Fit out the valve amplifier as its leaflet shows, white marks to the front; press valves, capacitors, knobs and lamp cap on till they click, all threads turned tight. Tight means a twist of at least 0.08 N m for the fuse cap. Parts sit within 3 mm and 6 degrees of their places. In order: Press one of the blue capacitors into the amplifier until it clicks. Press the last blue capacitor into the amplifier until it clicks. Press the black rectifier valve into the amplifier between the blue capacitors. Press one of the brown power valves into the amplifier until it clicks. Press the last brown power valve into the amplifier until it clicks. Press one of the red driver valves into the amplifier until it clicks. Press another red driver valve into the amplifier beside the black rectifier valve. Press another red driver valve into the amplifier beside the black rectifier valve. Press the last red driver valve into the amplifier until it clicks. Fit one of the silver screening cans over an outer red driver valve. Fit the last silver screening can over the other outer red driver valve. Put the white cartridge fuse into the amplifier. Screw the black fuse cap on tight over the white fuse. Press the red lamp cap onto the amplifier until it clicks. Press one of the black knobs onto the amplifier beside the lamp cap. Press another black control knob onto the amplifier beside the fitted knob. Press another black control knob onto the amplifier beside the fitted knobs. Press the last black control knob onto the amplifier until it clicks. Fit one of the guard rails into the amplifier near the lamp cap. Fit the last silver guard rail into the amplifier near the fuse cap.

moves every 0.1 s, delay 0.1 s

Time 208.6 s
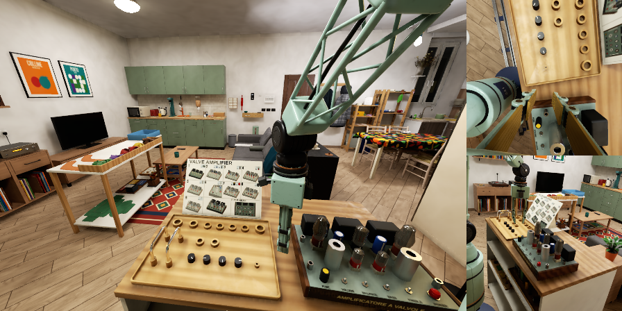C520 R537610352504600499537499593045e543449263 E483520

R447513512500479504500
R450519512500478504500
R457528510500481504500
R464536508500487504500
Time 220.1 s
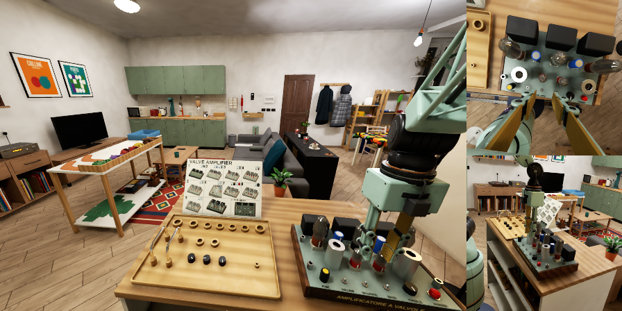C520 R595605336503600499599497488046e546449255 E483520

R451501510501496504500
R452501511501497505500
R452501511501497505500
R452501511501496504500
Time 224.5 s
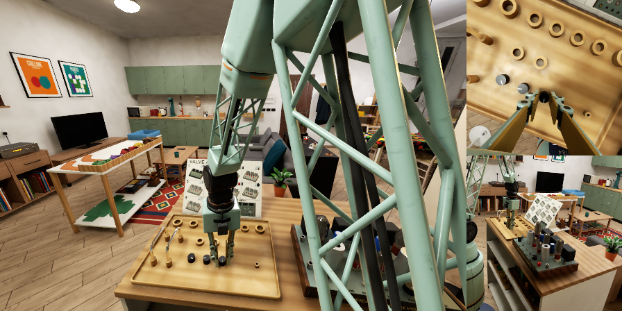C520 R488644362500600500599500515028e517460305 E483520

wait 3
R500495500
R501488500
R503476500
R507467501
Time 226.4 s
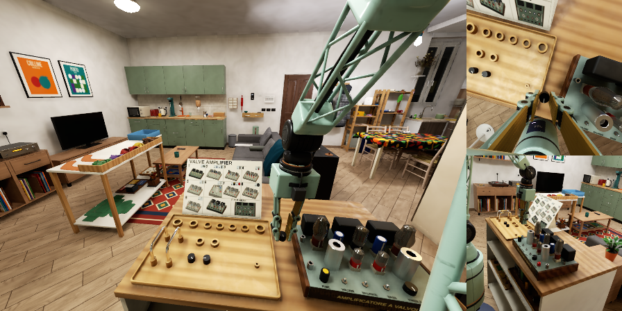C520 R544611359496600500600504502028e544450270 E483520

R553489487499504496500
R553489485499504496500
R552490483499504496500
R551489481499504496500
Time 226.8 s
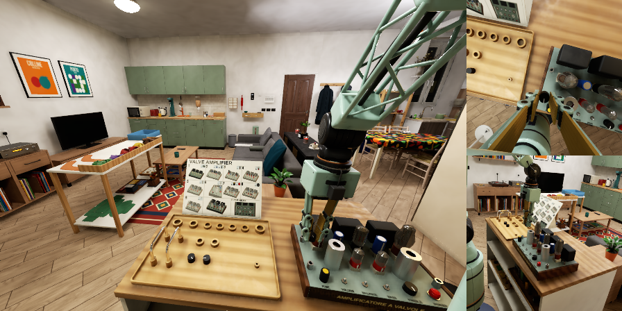C520 R569605352496600502600504495028e547449261 E483520

R551489479498504496500
R550489478498504496500
R549491477497504496500
R548492476498505496500
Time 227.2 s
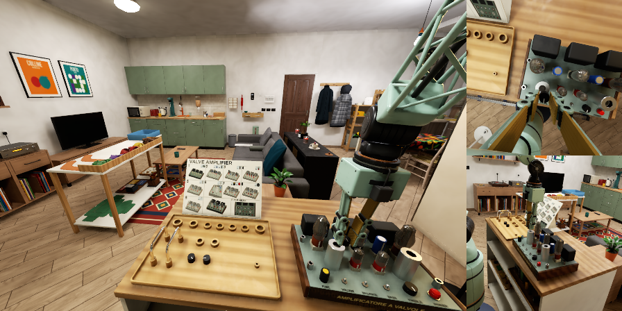C520 R587601344496600502599504490028e546449257 E483520

R547498477498505496500
R546508475497504496500
R541524478497504496500
R531540483
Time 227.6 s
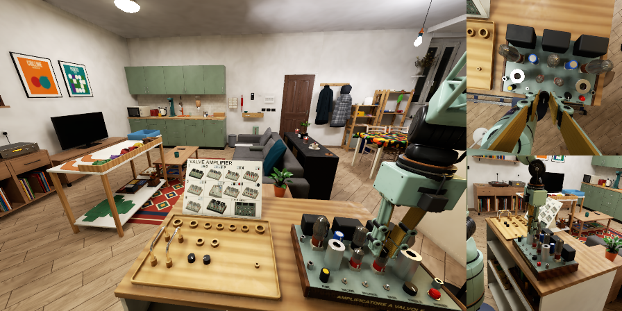C520 R608604333497600502599504483028e550449259 E483520

R518547490
R508544495
R501534498
R500523500
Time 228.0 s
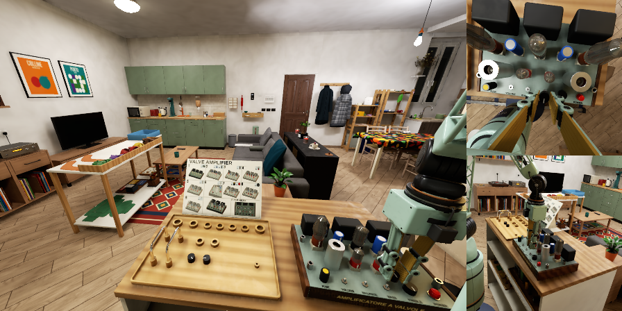C520 R613620330499600500598501482028e559450268 E483520

R500513500
R500505500
hold
hold
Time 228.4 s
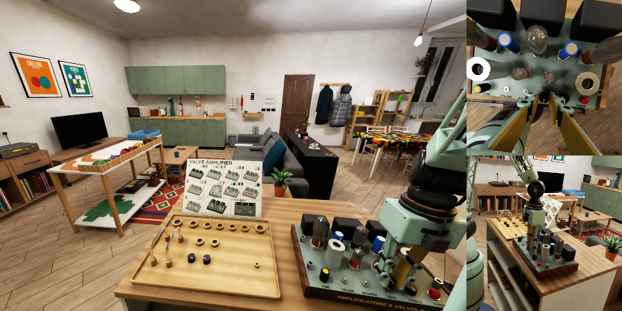C520 R613625330500600500598500483028e562451272 E483520

R500502500500499500500
R500505500
R500506500500499500500
R500505500
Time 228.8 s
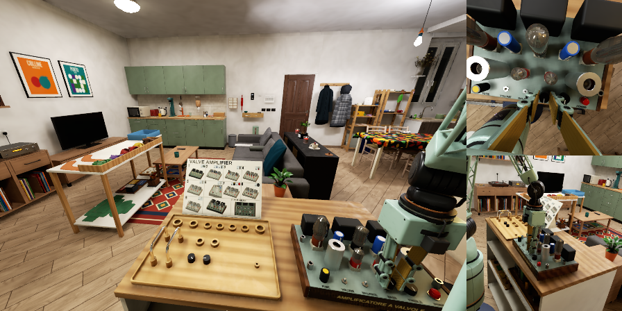C520 R613626330500600500599500483028e563451273 E483520

R500504500
R500504500
hold
R500501500
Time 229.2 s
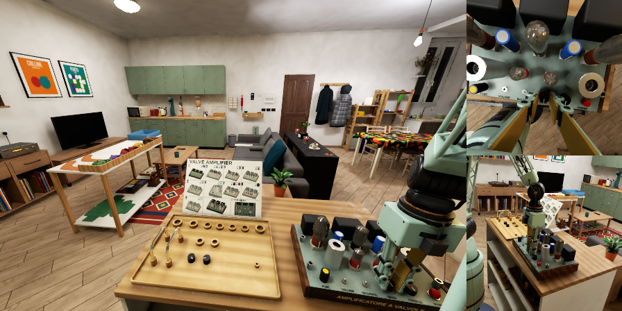C520 R613628330500600500599500484028e564451275 E483520

hold
hold
R500503500
R500506500
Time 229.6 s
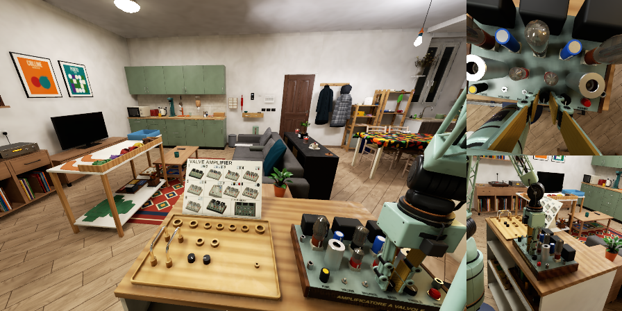C520 R613628330500600500599500484028e564451275 E483520

R500507500
R500506500
R500507500
R500508500
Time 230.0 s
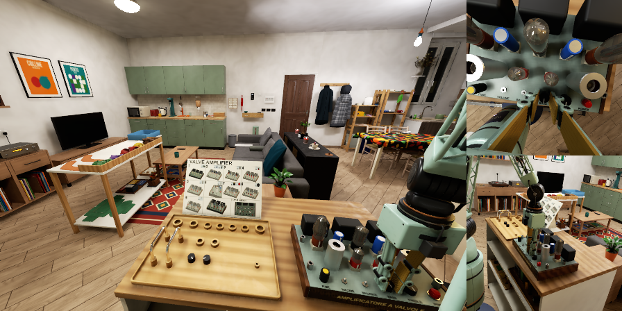C520 R613629330500600500599500484028e565452276 E483520

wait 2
R500505500
R500502500500500500515
R500501500
hold
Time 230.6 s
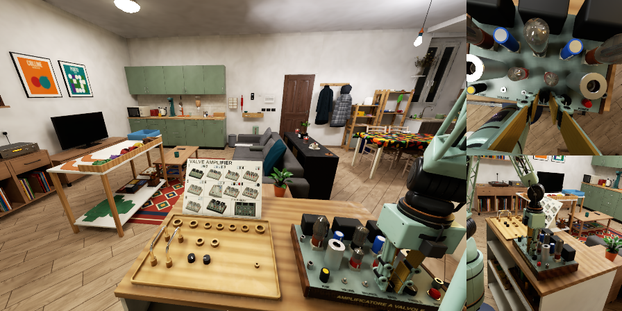C520 R613629330500600500599500484034e565452276 E483520

hold
hold
hold
R500495500
R500488500
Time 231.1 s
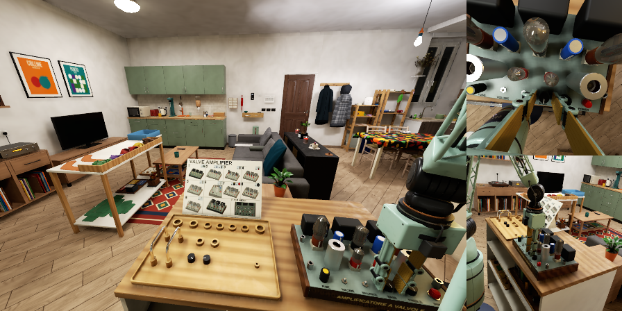C520 R613629330500600500599500484043e565452275 E483520

R499478500
R495471500
R480470499500504501500
R464476499500509501503
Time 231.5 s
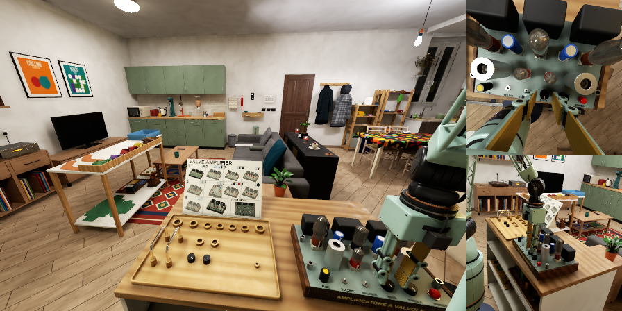C520 R612621330500600500599500484043e559450269 E483520

R452489500500511500500
R446501500500512501500
R446507500500512502500
R449507501500512503500
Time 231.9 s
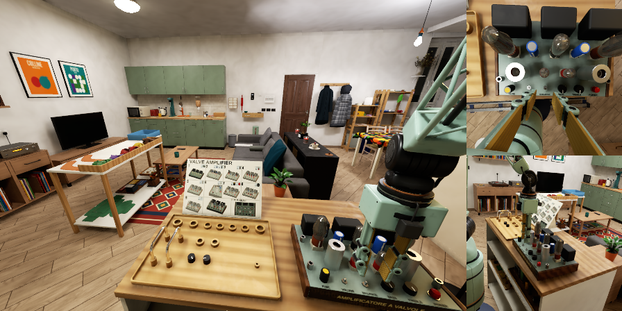C520 R594615330502600500595498469046e548449258 E483520

R451506501500511504500
R453506502501510504500
R455505502501510504500
R456505503501510505500
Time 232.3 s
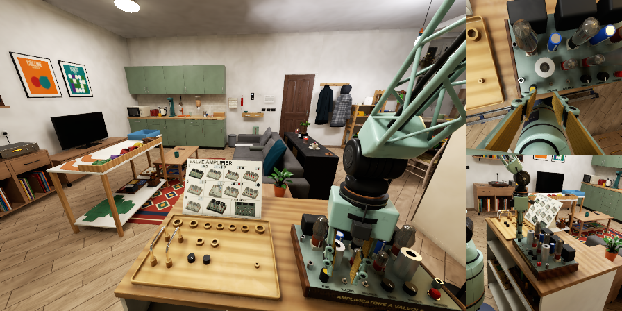C520 R571618332504600499588496452046e544449253 E483520

R457505504501510505500
R458506505501509505500
R458506506500509504500
R458506506500510504500
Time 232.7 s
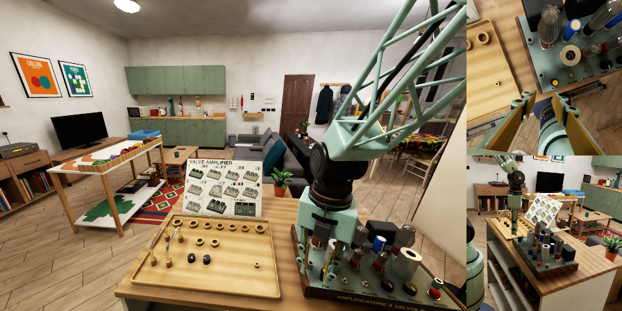C520 R553620334503600500580497440046e544449255 E483520

R457505507500510504500
R457505509501510505500
R455506511501511505500
R453506512500511505500
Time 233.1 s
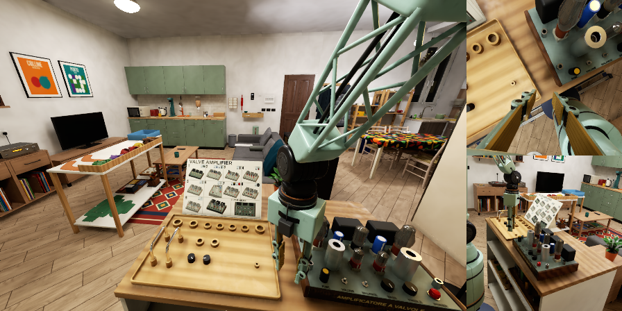C520 R536622338504600500570498429046e543449261 E483520

R450507515500511504500
R449507517500512504500
R447507518500513504500
R447507520500513504500
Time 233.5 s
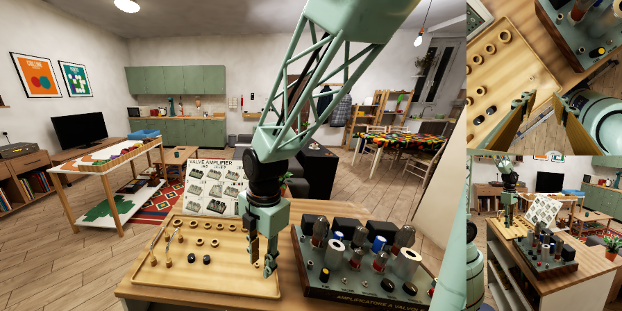C520 R518624343504600501559498419046e538450270 E483520

R447507522500513504500
R448507523500513504500
R449507523500513504500
R449507523500512504500
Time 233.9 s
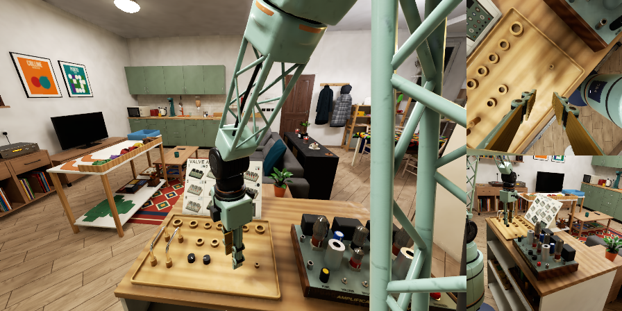C520 R496627353503600500542498409046e528453284 E483520

R452509523501512504500
R462514519501509503500
R474517513501506503500
R487517506501503503500
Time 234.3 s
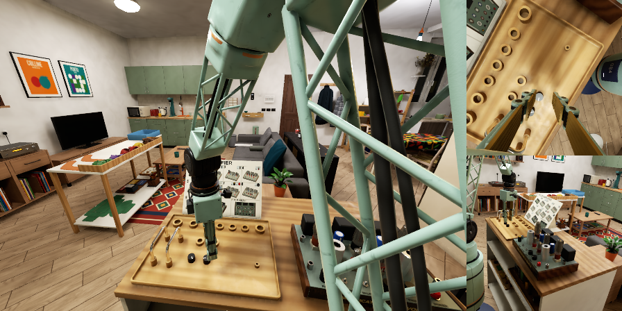C520 R476631363503600499525499403046e514458299 E483520

R496513502
R500507500
hold
hold
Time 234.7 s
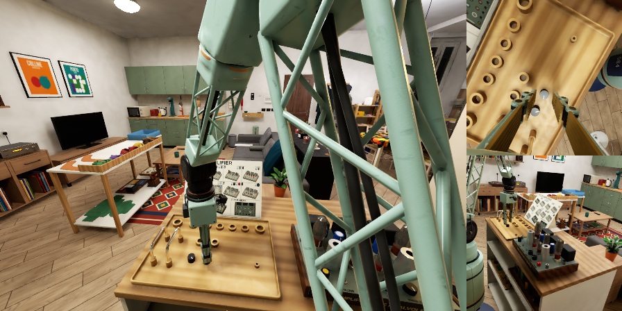C520 R473636364501600500524500403046e513459301 E483520

hold
R500504500
R500508500
R500514500
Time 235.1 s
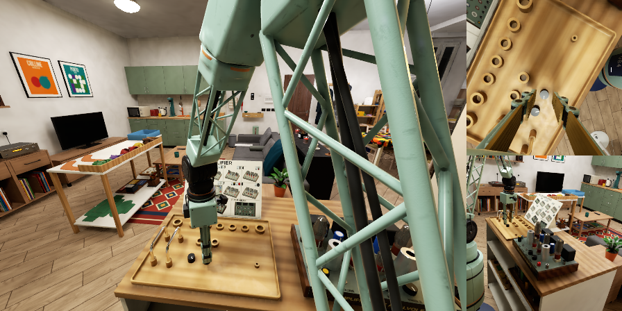C520 R474637364500600500524500403046e512460302 E483520

R500517500
R500515500
R500509500
R500504500
